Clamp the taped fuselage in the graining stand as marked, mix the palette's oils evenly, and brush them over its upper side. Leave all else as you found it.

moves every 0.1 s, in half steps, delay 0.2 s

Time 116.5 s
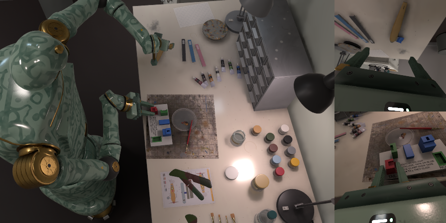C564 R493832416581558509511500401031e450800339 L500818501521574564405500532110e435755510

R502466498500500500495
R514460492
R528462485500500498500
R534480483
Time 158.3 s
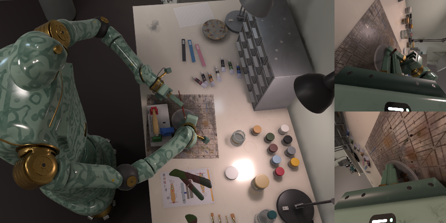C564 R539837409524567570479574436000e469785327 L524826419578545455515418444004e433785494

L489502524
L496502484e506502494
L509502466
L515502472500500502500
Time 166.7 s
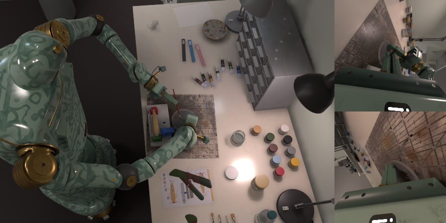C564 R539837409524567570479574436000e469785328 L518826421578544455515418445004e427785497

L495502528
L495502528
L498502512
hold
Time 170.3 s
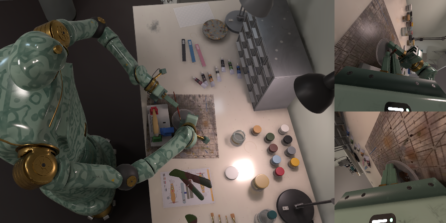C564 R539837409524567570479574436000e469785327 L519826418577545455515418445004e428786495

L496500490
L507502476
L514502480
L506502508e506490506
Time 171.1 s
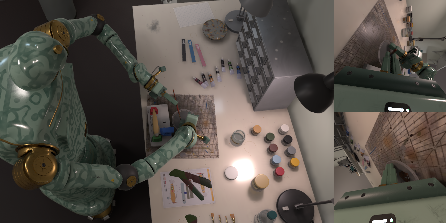C564 R539837409524567570479574436000e469785328 L517826422578544455515418445004e427784497

L514502480
L506502508
L495502530
L490502516
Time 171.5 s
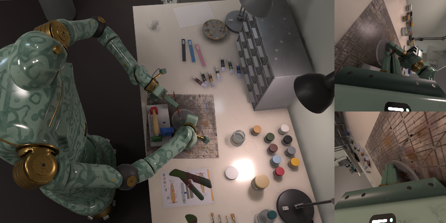C564 R539837409524567570479574436000e469785328 L518826419577545455515418445004e428786496

L494500488
L505502476
L516502480
L506502508
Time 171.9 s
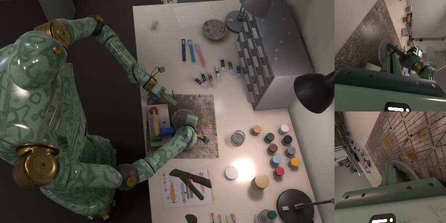C564 R539837409524567570479574436000e469785328 L517826420578545455515418445004e426785497

L495502530
L490502518
L496500490
L505500476
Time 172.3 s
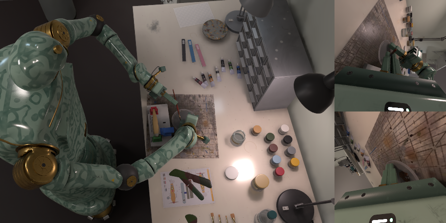C564 R539837409524567570479574436000e469785328 L517826422578544455515418445004e427785497

L514502480
L508502506e508492504
L497502526
L495502524
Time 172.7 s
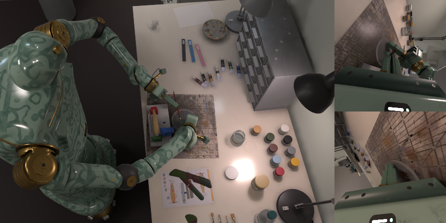C564 R539837409524567570479574436000e469785328 L518826418577545455515418445004e428787495

hold
hold
hold
L512502488
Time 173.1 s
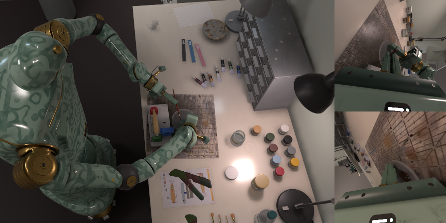C564 R539837409524567570479574436000e469785327 L518826422577545455515418445004e427784498

L521500473500498502500
L529500467
L529500477
L512502516
L495502546500500502500
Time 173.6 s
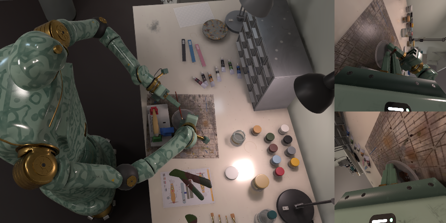C564 R539837409524567570479574436000e469785327 L521826418577545456516418445004e431786494

L493502526
L502500486
L513500464
L521500471e526506481
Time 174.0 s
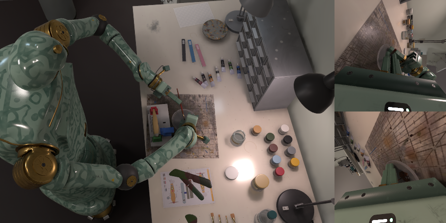C564 R539837409524567570479574436000e469785327 L522826422577545456517418445004e430784496

L508502514e506488508
L491502546
L489502526
L498500484
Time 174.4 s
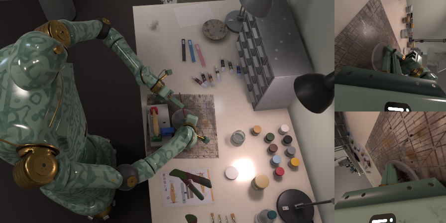C564 R539837409524567570479574437000e469785327 L525826419577546456517418445004e433785494

L513500464
L519500472
L506502514
L489502546
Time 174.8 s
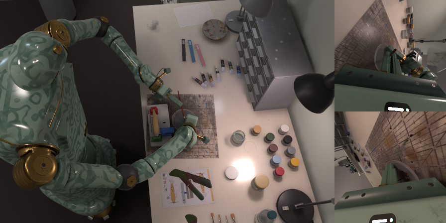C564 R539837409524567570479574436000e469785327 L524826418577546456517418445004e433785494

L489502524
L498500482
L511500464
L517502472
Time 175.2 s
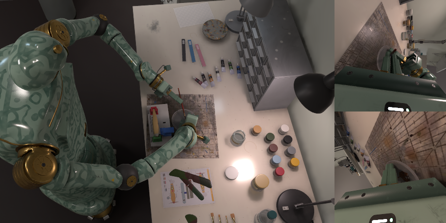C564 R539837409524567570479574436000e469785327 L523826423577545456517418445004e431784496

L504502514e502490508
L489502546e483476532
L489502524e486488518
L498500484e504506492
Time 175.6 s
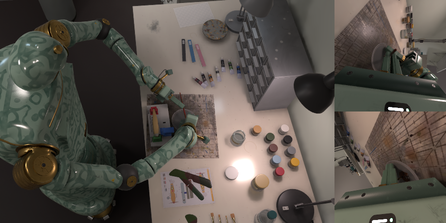C564 R539837409524567570479574437000e469785327 L525826419577546456517418445004e433785494

L509500464
L517502472
L504502512
L487502546
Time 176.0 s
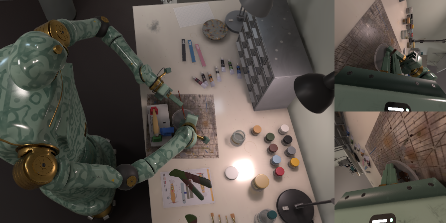C564 R539837409524567570479574436000e469785328 L524826419577546456517418445004e433785494

L487502526
L498500484
L511502464
L517502472
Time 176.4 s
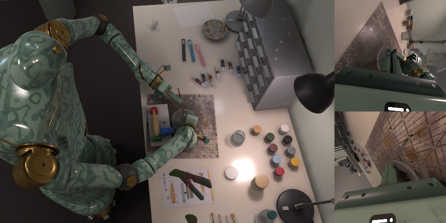C564 R539837409524567570479574436000e469785327 L523826423577546456517418445004e431783496

L504502512
L489502544
L487502524e488486520
L496500482
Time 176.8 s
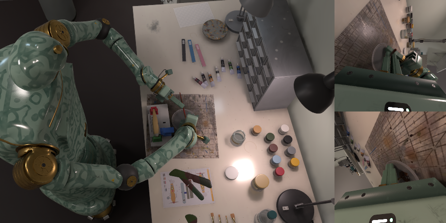C564 R539837409524567570479574437000e469785327 L525826419577546456517418445004e433785494

L511500464
L517502472
L504502514
L487502544
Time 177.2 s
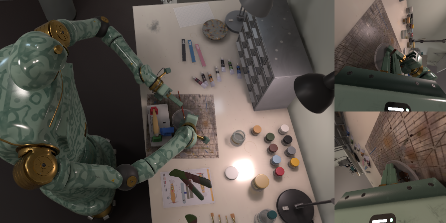C564 R539837409524567570479574436000e469785327 L524826418577546456517418445004e433785494

L487502524
L496500484
L509502464
L515502472
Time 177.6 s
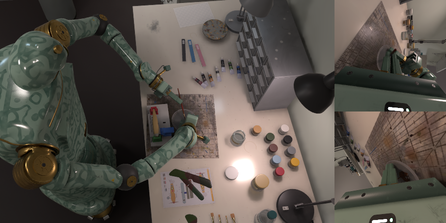C564 R539837409524567570479574436000e469785327 L523826422577545456517418445004e431784496

L502502512
L487502544
L487502524e488484520
L498500484
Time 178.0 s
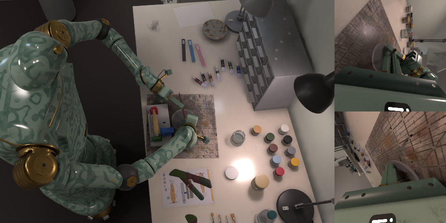C564 R539837409524567570479574437000e469785327 L524826418577546456517418445004e433786494

L511500464
L517502472
L506502508
L491502538
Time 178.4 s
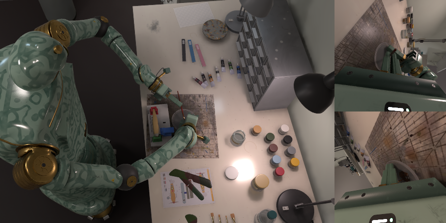C564 R539837409524567570479574436000e469785327 L523826418577546456517418445004e433785494

L489502536
hold
hold
hold
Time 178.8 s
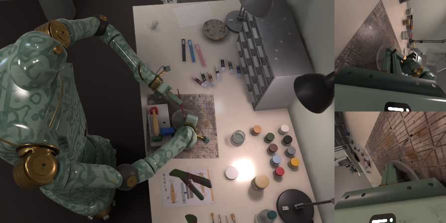C564 R539837409524567570479574436000e469785327 L523826422577545456517418445004e431784497

L496502486
L493502472
L505502464
L513502472
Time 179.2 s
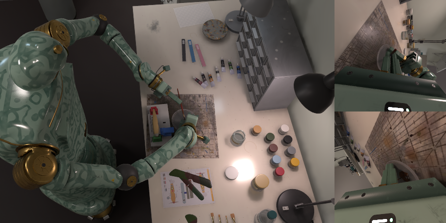C564 R539837409524567570479574436000e469785327 L522826422577546456517418445004e431784496

L502502514
L483502548
L483500526502500498500
L496500482e504504492
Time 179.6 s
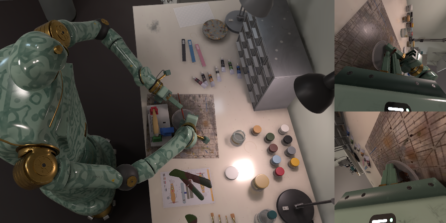C564 R539837409524567570479574437000e469785327 L523826418577545456517418445004e432786494

L511500460e523512477
L517502470e524510479
L502502514e498494508
L487502550
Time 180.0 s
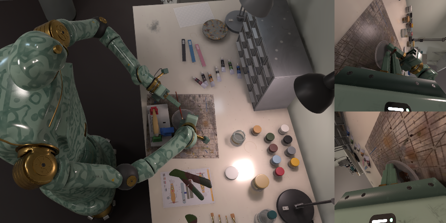C564 R539837409524567570479574437000e469785328 L521826418578545456516418444004e431786494

L487502526
L496502482
L511500458
L517502468
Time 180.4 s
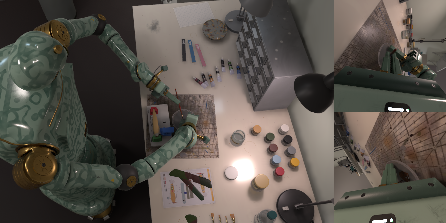C564 R539837409524567570479574436000e469785327 L520826422578545456516418445004e429784497

L504502512
L487502550
L487502528
L496502482
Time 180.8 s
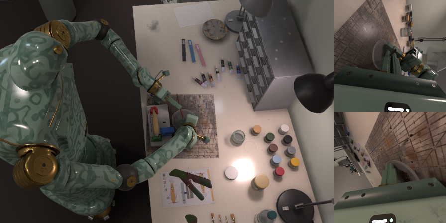C564 R539837409524567570479574437000e469785327 L522826418578545456516418445004e431786494

L511502458
L517502468
L504502514
L487502550e481470536
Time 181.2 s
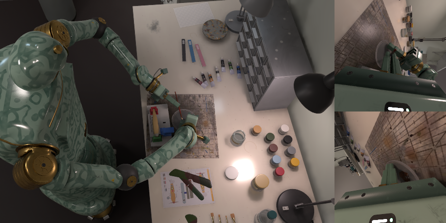C564 R539837409524567570479574436000e469785327 L521826417578545456516418445004e430787494

L487502528e489480522
L498500482
L511502458
L519502468
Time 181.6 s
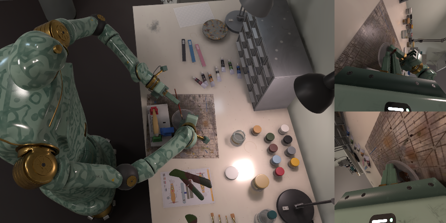C564 R539837409524567570479574436000e469785328 L520826422578544456515418445004e428784497

L504502514
L487502552
L487502528
L500502482
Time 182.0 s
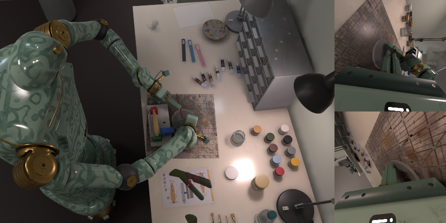C564 R539837409524567570479574437000e469785328 L521826418578545456516418445004e431786494

L513502460
L519502470
L506502512
L489502550
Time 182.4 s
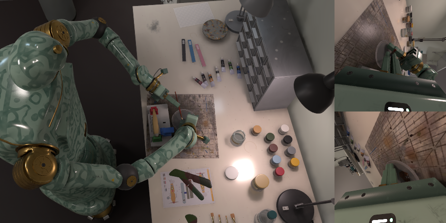C564 R539837409524567570479574436000e469785328 L521826418578545456516418445004e430787494

L487502530
L498502484e510502494
L513502460
L519502468
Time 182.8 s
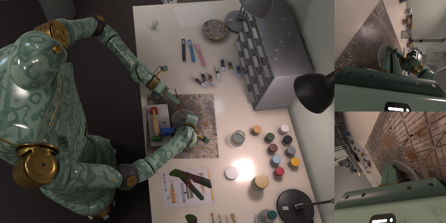C564 R539837409524567570479574436000e469785328 L520826422578544456515418445004e428785496

L506502508
L491502544
L491502540
L496502516
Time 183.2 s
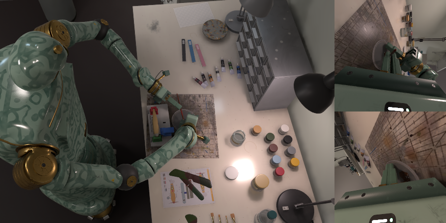C564 R539837409524567570479574437000e469785328 L522826417578545456516418445004e431786494

hold
hold
L497502478
L497502458
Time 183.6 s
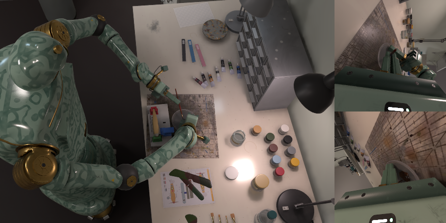C564 R539837409524567570479574437000e469785328 L520826422578545456516418445004e428784497

L519500466
L540502491
L527502525
L497502548
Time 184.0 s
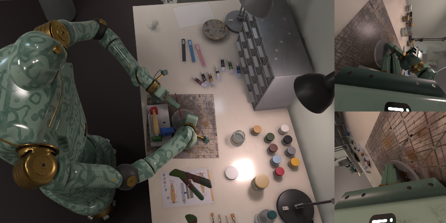C564 R539837409524567570479574436000e469785328 L521826417578545456516418445004e431787493

L471502527e477486527
L462500489e482502506
L489500462
L523502457
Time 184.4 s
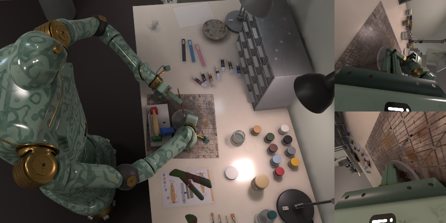C564 R539837409524567570479574436000e469785327 L521826422578545456516418445004e429785496

L540502491
L529502531
L495502544
L467502529
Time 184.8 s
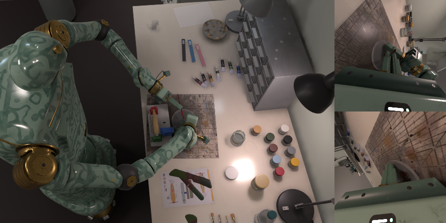C564 R539837409524567570479574437000e469785328 L524826416578545456516418445004e433787493

L468502489
L487502456
L519502462
L542502491
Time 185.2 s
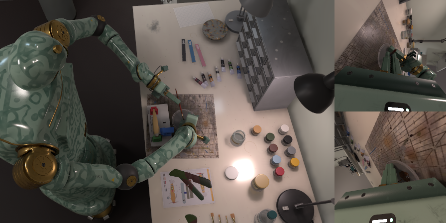C564 R539837409524567570479574436000e469785328 L520826421578545456516418445004e428785496

L527502527
L495502548e489472532
L469502527e477486527
L462502487e478506505
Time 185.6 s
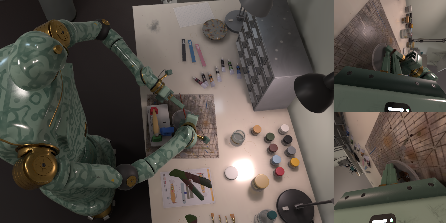C564 R539837409524567570479574437000e469785328 L525826419578545455516418445004e432786493

L489502460e504520482
L523502457e529516469
L538502491e530498485
L531502529e514482510
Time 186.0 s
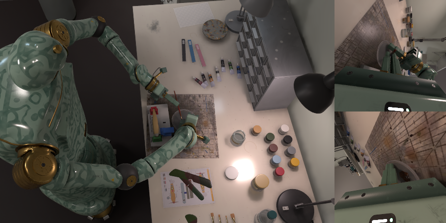C564 R539837409524567570479574436000e469785328 L520826419578545456516418445004e429786495

L497502544e487482524
L467502531e467492525
L466502491e478508503
L487502456e504520480
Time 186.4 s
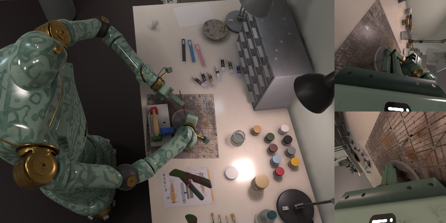C564 R539837409524567570479574436000e469785327 L524826421578545455516418445004e432784495

L519502462e527514473
L542500489e534500483
L527502525
L495502546
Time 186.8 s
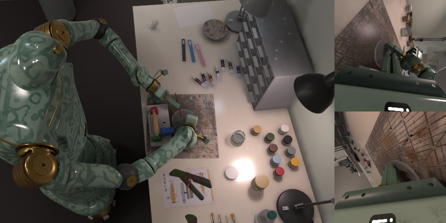C564 R539837409524567570479574437000e469785328 L521826417578545456516418445004e431787493

L469502527
L462502489
L489502462
L523502455
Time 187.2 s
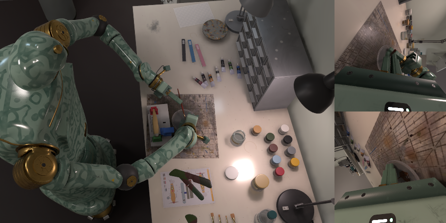C564 R539837409524567570479574436000e469785327 L522826422578544456516418445004e429785496

L538502489
L529502531
L497502544
L467502529
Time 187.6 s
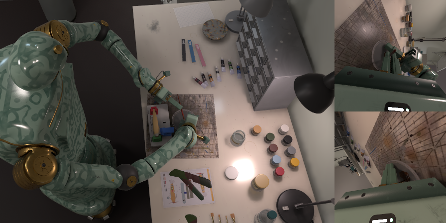C564 R539837409524567570479574437000e469785327 L524826416578545456516418445004e432787492

L466502489e482502506
L487502458e508514484
L521502461
L542502487
